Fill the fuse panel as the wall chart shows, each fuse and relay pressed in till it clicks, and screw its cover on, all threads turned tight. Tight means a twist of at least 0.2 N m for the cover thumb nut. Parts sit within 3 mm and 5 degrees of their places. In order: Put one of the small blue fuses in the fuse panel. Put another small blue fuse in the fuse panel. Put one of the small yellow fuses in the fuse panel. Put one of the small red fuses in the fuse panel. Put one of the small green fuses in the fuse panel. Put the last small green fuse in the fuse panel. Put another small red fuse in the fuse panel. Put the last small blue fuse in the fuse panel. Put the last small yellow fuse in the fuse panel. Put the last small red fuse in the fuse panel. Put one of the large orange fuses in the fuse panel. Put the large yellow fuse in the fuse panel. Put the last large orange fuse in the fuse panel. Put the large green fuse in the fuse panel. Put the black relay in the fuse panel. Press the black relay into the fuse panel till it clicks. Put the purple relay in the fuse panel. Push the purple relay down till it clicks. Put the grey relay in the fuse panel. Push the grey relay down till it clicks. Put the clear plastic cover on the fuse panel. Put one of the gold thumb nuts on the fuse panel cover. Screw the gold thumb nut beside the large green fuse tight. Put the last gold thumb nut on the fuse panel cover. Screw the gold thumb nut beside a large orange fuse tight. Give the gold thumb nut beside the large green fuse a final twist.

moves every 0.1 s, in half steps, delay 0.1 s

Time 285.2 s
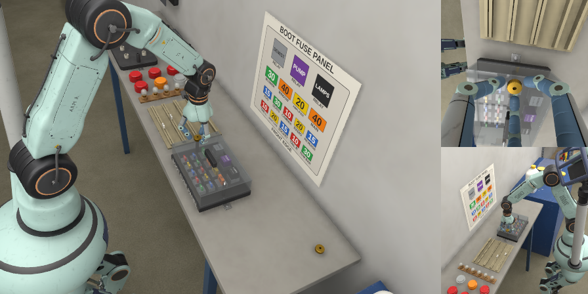C543 R489694466500600500593500536035t500474647i522513646m478513646e439576421

R500500500499390498500
R500500500500390500500
R500500500500390500500
R500500500499392498500
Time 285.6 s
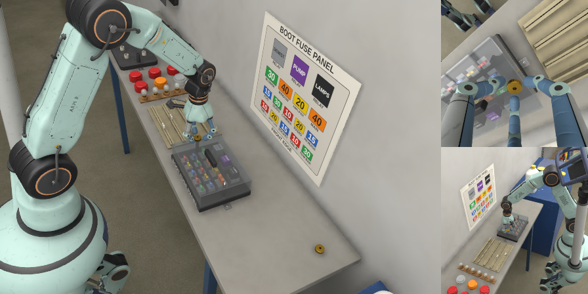C543 R489694466500600500546500589035t500474647i522513646m478513646e439576421

R500500500497392500500
R500500500497390500500
R500500500500392500500
R500500500500392500500
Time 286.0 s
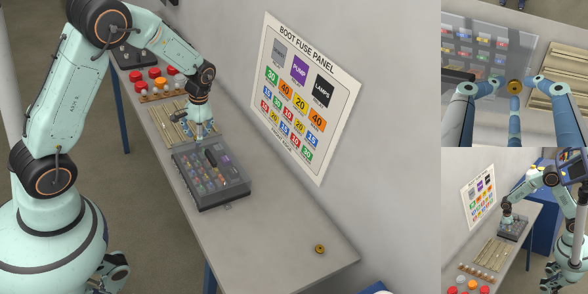C543 R489694466500600500467500594035t500474647i522513646m478513646e439576421

R500500500499402498500
R500500500499412498500
R500500500500434500500
R500500500500456500500
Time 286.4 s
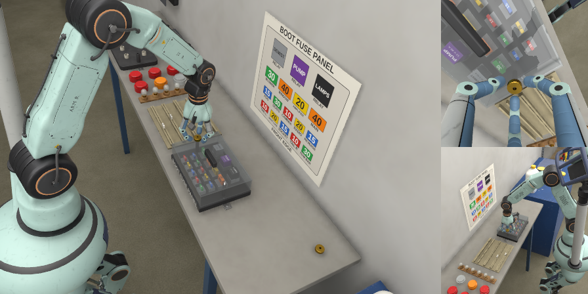C543 R489694466500600500417500556035t500474647i522513646m478513646e439576421

R500500500500476500500
hold
hold
hold
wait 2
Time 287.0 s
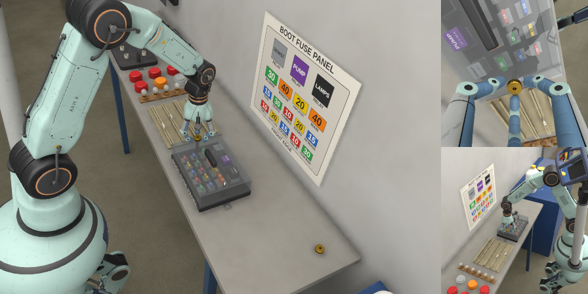C543 R489694466500600500412500547035t500474647i522513646m478513646e439576421

R500502500
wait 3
Rt500505500i496498500m504497500
R500500500500502500500
R500500500500504500500t500505500i496498500
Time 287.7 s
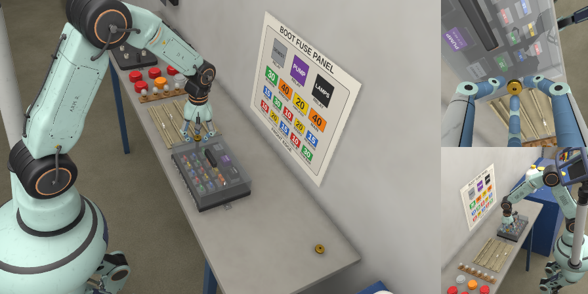C543 R489694466500600500412500547031t500477647i520512647m479512647e439576421

R500500500500506500500t500505500i496497500m504498500
R500500500500514500500t500505500i496497500m504498500
R500500500500524500500t500500499i496497500m504498500
R500500500500540500500t500508497i491495496m509494496
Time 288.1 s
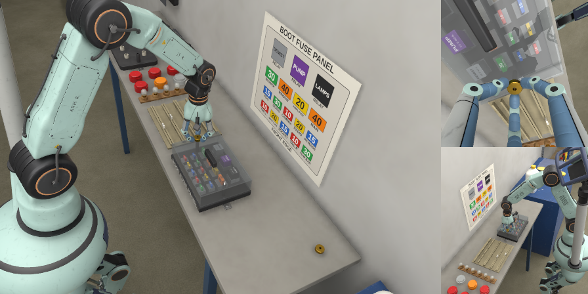C543 R489694466500600500416500554023t500481647i517509647m483510647e439576421

R500500500500558500500t500523487i472485481m527483481
R502500499500578500500t500536475i459478461m540476461
R500500500501596502500t500538471i457477454m543474454
R500498500501606502500t500536472m542474455
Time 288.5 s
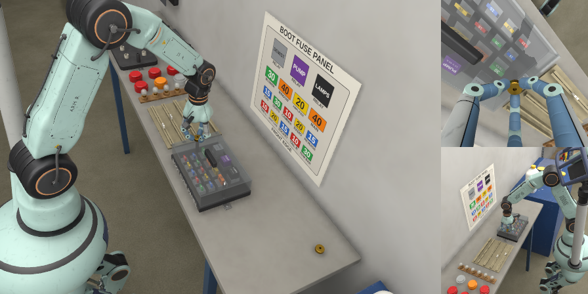C543 R489694466500600500451500587018t500484645i516507646m485510646e440576421

R500498500500612500500m541474456
R498498501500610500500t500535473i456479455
R500496503503610500500t500535474i455480455m540473456
R501496502503610500500
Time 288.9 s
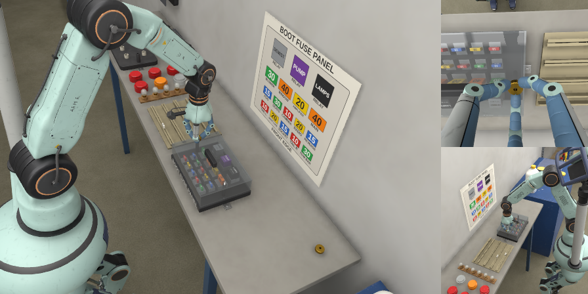C543 R489694466500600500531500595018t500485645i517506646m486511645e440576421

R501496502500610500500
R501496502500610500500
R501496502502608499500
R501496502502602499500i455481455m540472456
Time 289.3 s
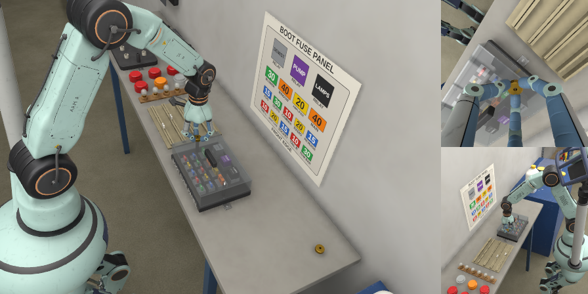C543 R489694466500600500591500542018t500485645i516506646m486510645e439576421

R503496500501590502500
R503496500501568502500
R503496500502546499500
R503496500502522499500
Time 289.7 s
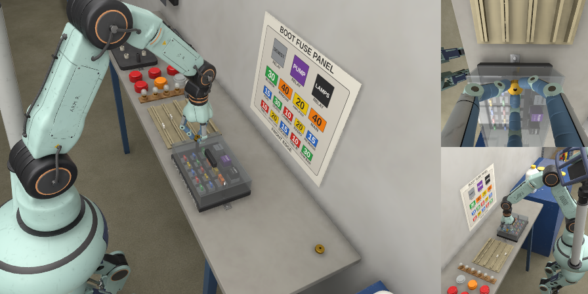C543 R488694466499600500599501484017t500485645i516507646m485509646e440576421

R503496500500508500500
Ri455481455
hold
hold
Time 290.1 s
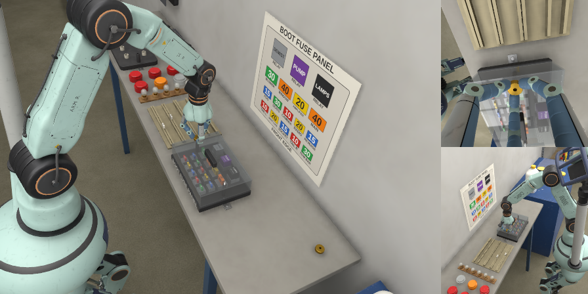C543 R488694466499600500597501477017t500485645i515508646m484507646e440576421

R503496497500510500500
R503496495500524500500i459476456m546484456
R503496492500534500500t500533475i463472457m548490457
R504496483500538500500i467470459m534498472
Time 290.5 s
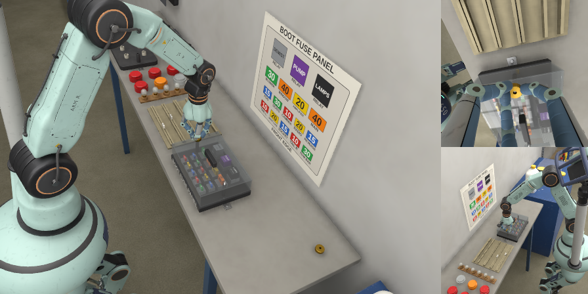C543 R488694469500600501594500465008t500493640i503514642m493488636e440576422

R500502479498526501500t500526480i471471463
Ri470472462m533498473
R499504480m534498472
Rt500528478
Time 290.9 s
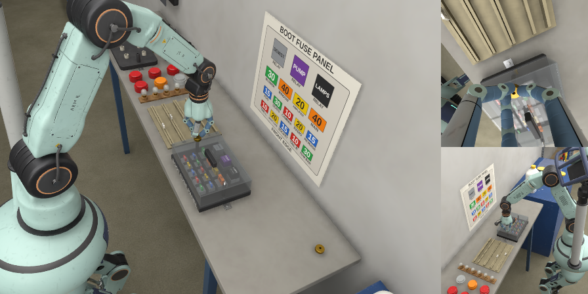C543 R489693469500600501588501452007t500493642i503511642m491488637e439576422

Rt500527478i469474461m534496471
R497504479497500500500t500518487i477479475m526500482
Rt500498499i498492495m507511500
Rt500482504i516503503m488521508
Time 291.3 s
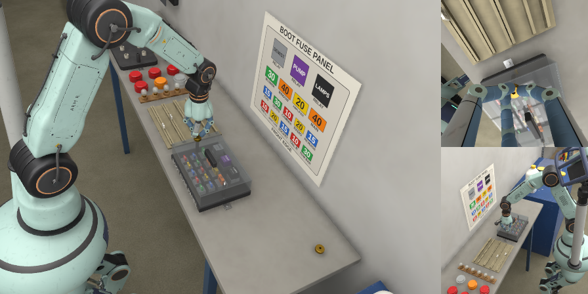C543 R489693469500600502587500451007t500492642i504511643m491488638e439576421

Rt500481504i521505504m485523508
R497506487t500481506i521507505m486519507
Ri510503502m485516507
Rt500498501i502500501m483516508
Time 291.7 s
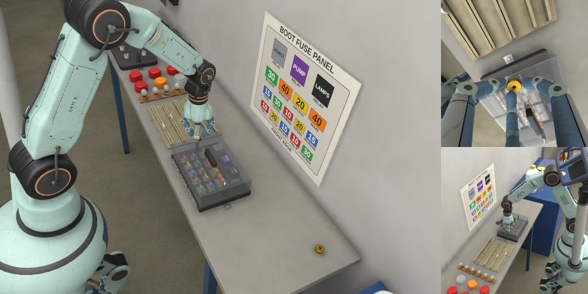C543 R489693466500600501587500451031t500472647i524514647m486502640e439575421

Rt500502499m482517508
Rt500502499m480519508
Rm479521509
R503506495m477523509
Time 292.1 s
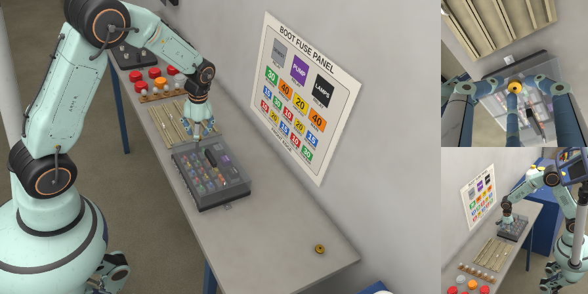C543 R489693467500600501587500451032t500472646i524514647m484504641e439575421

R502504493m475524509
R502500493m474526508
R503498492m474527507
R502488499m504497499
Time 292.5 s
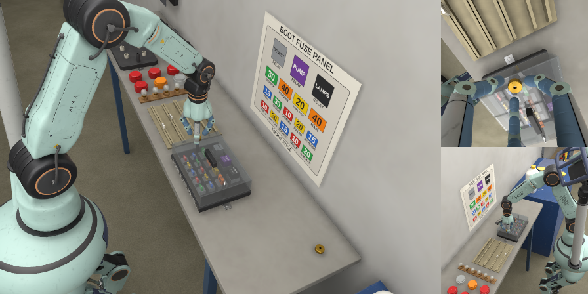C543 R489693466500600500587500451051t500472646i524514647m463526650e439575420

R498484501m514487497
R498488501m515486496
R500492500
Rm504496499
